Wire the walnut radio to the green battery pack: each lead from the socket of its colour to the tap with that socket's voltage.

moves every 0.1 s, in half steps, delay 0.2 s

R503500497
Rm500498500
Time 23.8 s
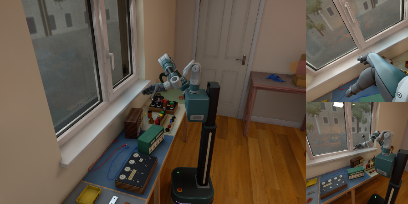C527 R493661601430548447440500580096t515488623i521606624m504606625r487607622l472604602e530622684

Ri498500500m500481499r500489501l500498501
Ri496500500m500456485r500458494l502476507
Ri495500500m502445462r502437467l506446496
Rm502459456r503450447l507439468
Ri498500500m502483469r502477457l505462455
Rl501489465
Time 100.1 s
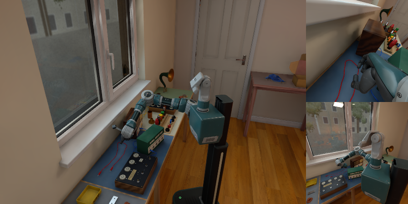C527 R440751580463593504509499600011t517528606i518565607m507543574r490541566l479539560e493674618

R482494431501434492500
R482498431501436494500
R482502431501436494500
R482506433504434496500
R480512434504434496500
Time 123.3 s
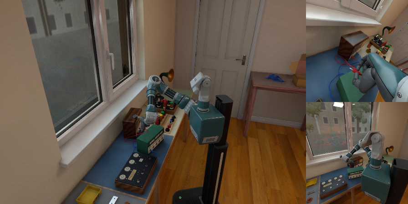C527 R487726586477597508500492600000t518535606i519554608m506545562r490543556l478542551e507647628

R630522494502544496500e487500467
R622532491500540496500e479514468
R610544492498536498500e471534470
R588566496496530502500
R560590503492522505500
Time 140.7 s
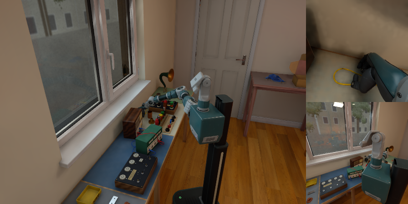C527 R468773711486597481419500559011t518529607i517566608m506543574r490540566l478539560e567693682

hold
hold
Rt500502501i500497501
R504504496t500504501i501495501
R504502496
Rt500504500i501495500
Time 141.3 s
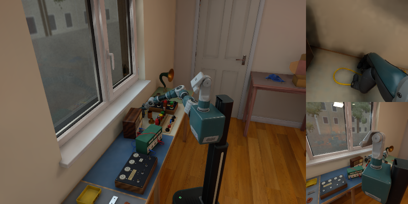C527 R468774711485597481419500559010t518528606i518564608m506543574r490540566l478539560e566692681

R502502496i500494500
R502500496t499504500
Ri500495500
Rt500504500i501495500
Ri501495499
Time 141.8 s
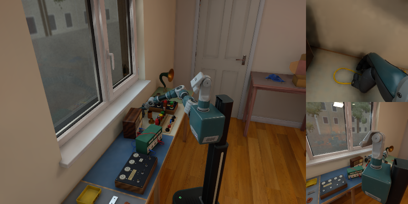C527 R468774711485597481419500559002t518533606i518557608m506543574r490540566l478539560e567692681

R504498496t500504500i501495499
R504498496i501495499
Rt500503500
R504500496t500504500i500497499
Rt500505500i500499500
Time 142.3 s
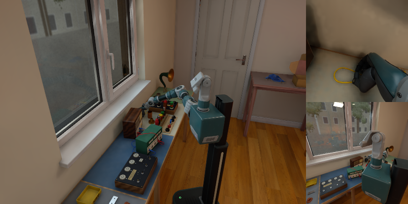C527 R468774711486597481419500559000t518537607i520550608m506543574r490540566l478539560e567692682

Rt500504498i500496497l501500499
Rt501511493i502489492m500500497r500500498l501501498
Rt502518488i504483486r500500497l501500497
Rt503520487i505482485m500500497l501500497
R505496493m500500497r500500497l501500497
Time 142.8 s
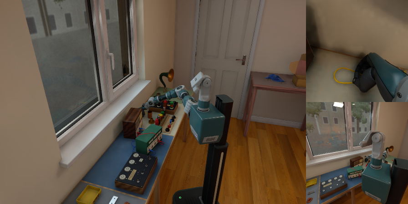C527 R468774711485597481419500559000t518537607i519550608m506544573r490540565l479539558e567692682

R507488493i504482486m500500497r500500497
R511468491m500500497l500500498
R515448489500502500500t502516490i504485489m500500497r500501497l500500498
R521432488500504500500t501512493i502489492m500500497l500500498
R523428488500506500500t501510494i502490493m500500497r500501497l500501498
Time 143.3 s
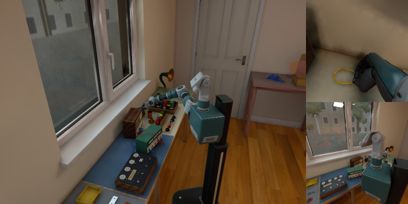C527 R469770710486597481419500559000t518538607i519550608m507544568r490540561l479539555e573693682

R517452492m500500497r500501497l500501498
Rt501512493i502488492
R500498498i502489492m500501498r500501498l500501499
Rt501510494i502490493r500501499
Rm500501499l500501499
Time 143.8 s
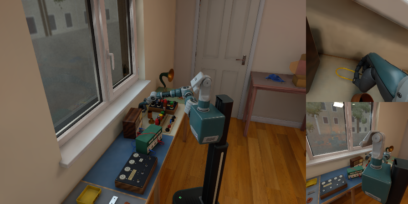C527 R473758709485597481421500562000t518537607i520550608m507544564r490542557l478540552e579693682

hold
hold
R500498496
hold
hold
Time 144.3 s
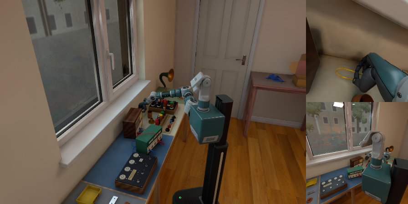C527 R473758709485597481421500562000t518537607i519550608m507545563r490543556l478542551e579693682

hold
R514488505500504500500
R527474514500508500500
R544454524500514500500
R553436531500518500500
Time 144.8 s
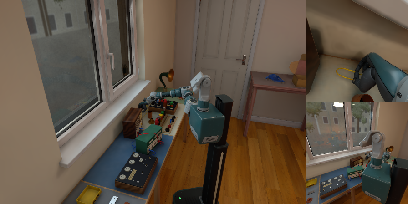C527 R474757710485597481422500563000t518537607i519550608m507545563r490543556l478542551e582693681

R558416539500520502500
R554398543502522502500t502513493i503488492e541500492
R542378542504522504500t502514491i503487490e522500496
R528364540507520505500t502516490i504485488e504496500
R509352535510516505500t502518488i504484486e484490503
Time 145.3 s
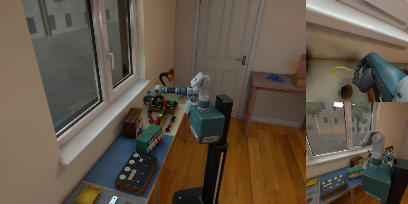C527 R487736720480597485434498576000t518537607i519550609m507545563r490543556l478542551e593693680

R495348531513514507500t503520487i505482485e459484510
R482348526513512507500t503521486i505482484e443480511
R478354518515508509500e437482510
R475370510515506509500e436484508
R474386504517506511500e440486503
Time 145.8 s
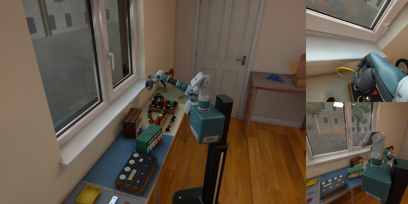C527 R487698729473596497446487583000t518538607i519550608m507545563r490543556l478542551e584689682

R476408496517506509500e450490502
R481422488517506509500e460494500
R484432481517504509500e470496501
R488436477517502511500
R490434473515502509500t502519488i504483486
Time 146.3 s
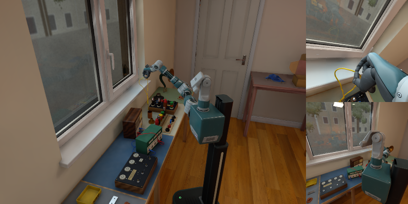C527 R481672730465593512451471583000t518538607i519550608m507545563r490543556l478542551e571687682

R491428469515500509500t502514491i503486489m500500499r499501499
R491416465515498509500t501510494i502490493l500501500
R493404463513498507500t501511493i502489492
R492396457513496507500t502514492i503487490
R490392453513494507500t502515491i503486489m500500501
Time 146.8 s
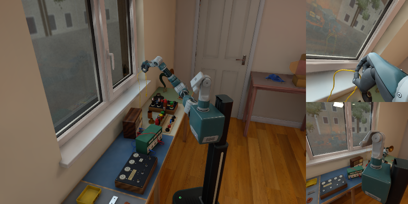C527 R478652723458587524455456578000t518537607i520550609m507545562r489543555l478542550e561684681

R491390447511494507500t502517489i503484487l501499500
R489392439509494507500t502519488i504483486e421450467
R484398431510492505500t503521486i505482484e445442469
R483404425510490505500e472438474
R481416417509490507500e486442479
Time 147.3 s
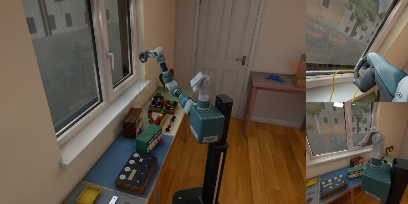C527 R474624709451582530453447571000t518538607i519550609m507545563r489543555l478542550e541672673

R480428411507488507500e490446481
R476438406505486506500t502519488i504483486e486452477
R473446404503484506500t502514491i503486489m500500499e482458476
R473456404499482506500t501510494i502490493l500501500
R475464404499482506500
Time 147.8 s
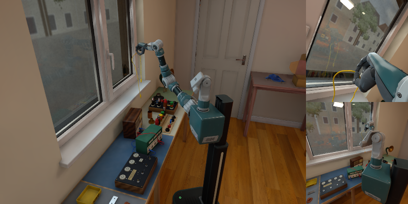C527 R468604687444577529449440562000t518538607i519550609m507545563r489543555l478542550e536658667

R476474408498482504500
R476482410496480504500m500500501l501500500
R478492412496480502500
R478498412496480502500
R476502412496480504500
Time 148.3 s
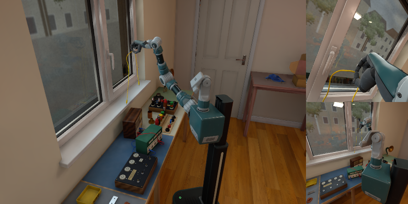C527 R461597662437575518442439554000t518537607i520550609m507545562r489543555l478543550e530652661

R476508408496478504500
R473512404496478502500r500500501
R471514398496480502500
R468516392496480502500
R468518384496480502500
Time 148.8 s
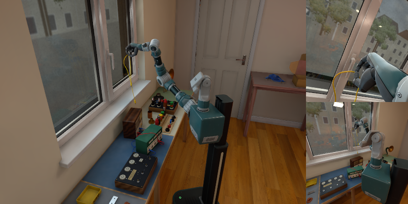C527 R453599638433574503434439544000t518537607i520550609m507545563r489543556l478542550e524652656

R465520379496482502500
R463522375496484502500
R462524371496484502500
R462526371496484502500
R463530373496486502500
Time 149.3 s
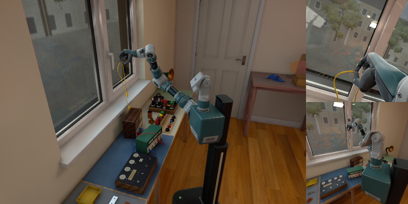C527 R443605606433573490429439535000t518537607i520550609m507545563r490543556l478542550e515652646

R463532375496488502500
R465536381498492502500
R468538386
R468540392500498500500
R471544396
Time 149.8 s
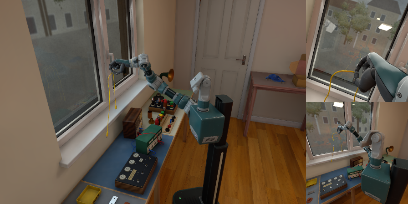C527 R433614574433572481426439529000t518537607i520550609m507545563r490543556l478542550e505652631

R473546404498500498500
R476546412498502496500
R479544418498502496500
R481544423498500496500e481514441
R482544431497500494500e483518443
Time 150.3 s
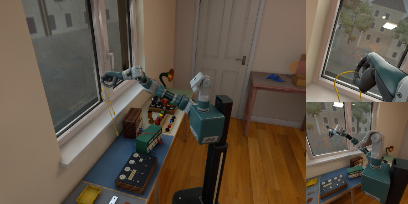C527 R425626549435573481425441530000t518537607i520550609m507545563r490543556l478542550e498653615

R483542439497502494500
R485538445497502494500
R490536451497500492500
R492534457497500492500
R493532463497500492500
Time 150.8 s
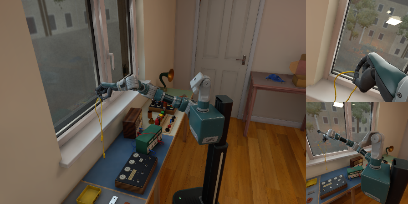C527 R420638532439576480422446532000t518537607i520550609m507545563r490543556l478542550e495656602

R493528468497500494500
R496524472495498494500
R496518480495498492500e501496486
R499514484497500492500e503492488
R501508490497500494500e501494490
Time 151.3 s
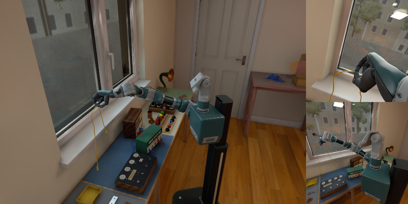C527 R418646523444580477418453533000t518537607i520550609m507545563r490543556l478542550e495658596

R503506492e499498492
R502502496500500498500
hold
hold
hold
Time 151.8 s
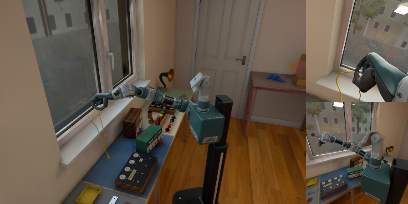C527 R418648522448582476417457534000t518537607i520550609m507545563r490543556l478542550e495657594

hold
hold
R504500500
hold
hold
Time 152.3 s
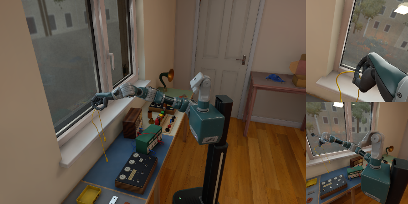C527 R418648522448582476416457534000t518537607i520550609m507545563r490543556l478542550e495657594

R504498500
hold
hold
hold
hold
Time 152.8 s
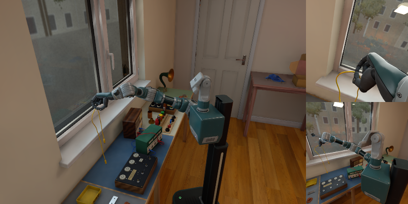C527 R418648522448582476416457534000t518537607i520550609m507545563r490543556l478542550e495657595

hold
hold
hold
hold
hold
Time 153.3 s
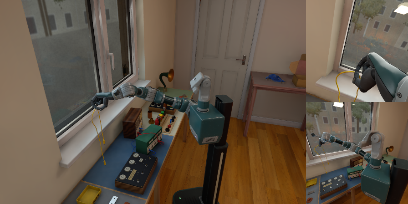C527 R418648522448582476416457534000t518537607i520550609m507545563r490543556l478542550e495657595

hold
hold
hold
hold
hold
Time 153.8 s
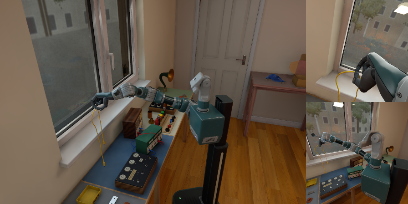C527 R418648522448582476416457534000t518537607i520550609m507545563r490543556l478542550e495657595

hold
hold
hold
hold
hold
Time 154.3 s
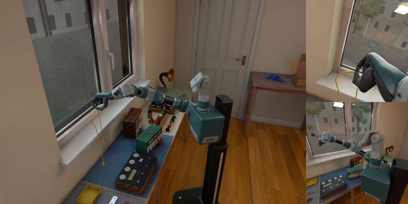C527 R418648522448582476416457534000t518537607i520550609m507545563r490543556l478542550e495657595

hold
hold
hold
hold
hold
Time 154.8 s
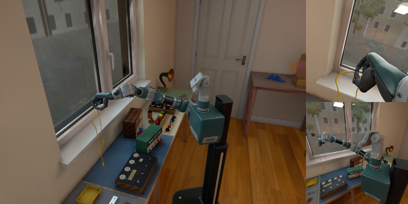C527 R418648522448582476416457534000t518537607i520550609m507545563r490543556l478542550e495657595

hold
hold
hold
hold
hold
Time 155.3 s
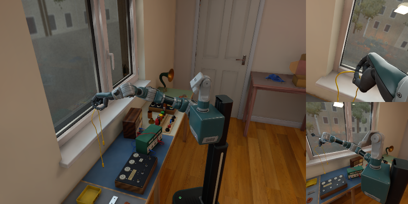C527 R418648522448582476416457534000t518537607i520550609m507545563r490543556l478542550e495657595

R501512494498500498500
R499530492
R497554488
R495574488500502500500e493522513
R497594492500506498500
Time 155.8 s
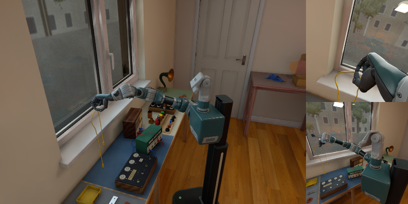C527 R417652521449582475416458534000t518537607i520550609m507545563r490543556l478542550e494660595

R500604498498510496500
R503612508495516490500
R507614515493524485500
R514612527490532483500
R521610534489536485500e492540501
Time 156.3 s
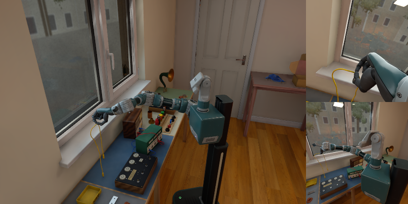C527 R416678522450584478418463543000t518537607i520550609m507545563r490543556l478542550e491670598

R524604546489542487500t501513492i502488491e497522508
R529600556489546487500t502515491i503487489e499508510
R536594565489550487500t502516490i503485488e501500516
R541590573487554489500t502518488i504483486e502498518
R543586578487556493500t503520487i505482485e502498520
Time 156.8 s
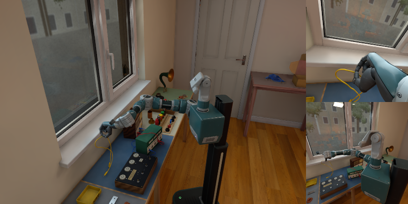C527 R422707534454588486436479574000t518538607i519550609m507545563r490543556l478542550e490675601

R543584582487558493500t503521486i505481484e504488520
R546584586487562493500e503486516
R544584592486564495500e503484516
R541586595484566497500e502502524
R539590597486568499500e502514528
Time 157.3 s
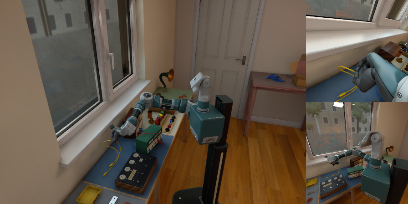C527 R433730556456590499482492598000t518538607i519550609m507545563r490543556l478542550e491673607

R537592595492566501500e500532528
R532590591496564500500e498548524
R528586586500560500500t502519487i504483485
R523580580500554500500t502515491i503486489m500500499r500500499
R518570569500546500500t501510494i502490493
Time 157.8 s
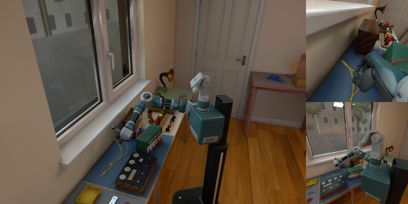C527 R441754582460590517540501592000t517538607i519550609m507545563r490543556l478542550e491681614

R515558557500540500500i502490492
R512540539502528500500
R508524523500518500500m500500501
R505510510500508500500
hold
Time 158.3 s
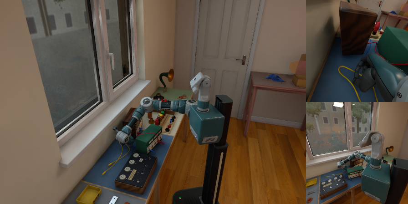C527 R445770598468590530569500572000t518538607i520550609m507545562r490543555l478542550e492691618

hold
hold
hold
hold
R500498500
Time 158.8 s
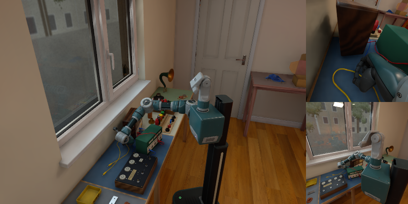C527 R446771599469590531571500571000t518538607i520550609m507545563r490543555l478542550e492692618

hold
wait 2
Rt501509494i502492493m500500501r500500501l500499501
Rt500502498i500501497m500499505r500500503
Rt500494499i499511499m500499508r500498508l501498507
Rt500490501i498514500m500499505r500498506l501498506
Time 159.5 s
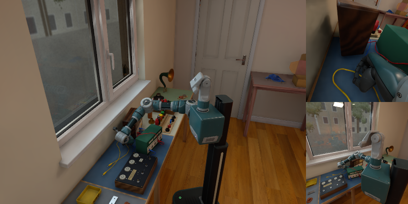C527 R445771599469590531571500571000t517538607i519551608m507544564r490543557l478542551e492692618

Ri498513501
Rt500495500i499506500m499500502r500500502l500500502
Rt500499499i500502500m499500505r500500502l500500502
Rr500500502
Rm500500502
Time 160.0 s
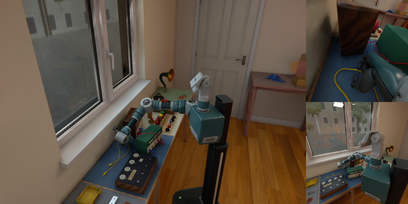C527 R445771599469590531571500571011t517528607i517565608m506543572r490541564l478540558e492692618

Rm500500501r500499501l501500501
R502492498
R502480498r500499501
R499464492
R496446480
R488436459
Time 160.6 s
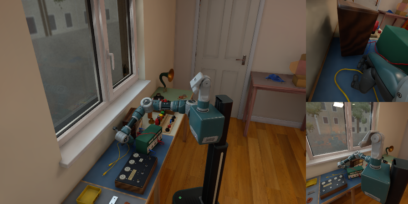C527 R445768599469590531571500571011t517529606i518566608m506543574r490540566l479540559e492690618

R482432437500498500500e489458443
R475440418500490498500e489460425
R472452408500478498500
R472472408498464496500
R472488412495452494500
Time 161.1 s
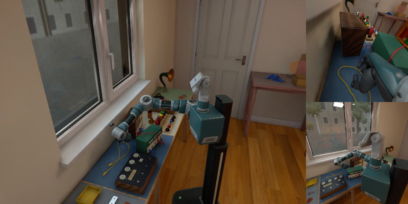C527 R440753584468590529567500574011t517529606i518566608m506543574r490540566l479540559e490681604

R477496424495444494500
R480500435497438494500
R483504449497436492500
R488508459499436492500
R491512467499436492500
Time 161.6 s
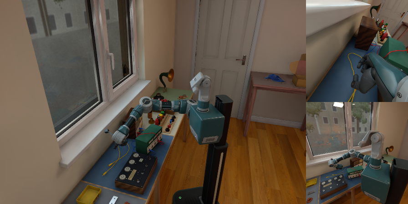C527 R433751563464593510526499597011t517529606i518566608m506543574r490540566l479540559e490678596

R491512471499436492500e500498526
R489510471501436492500
R489510469503436492500
R489512469503438492500
R491516471503440494500
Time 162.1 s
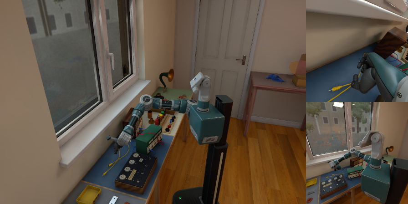C527 R430754554472596491468499595011t517529606i518566608m506543574r490540566l479540559e490676602

R492520475503446494500
R494522478502456496500
R497524484502470498500
R499522492502484498500
R500514496500494500500
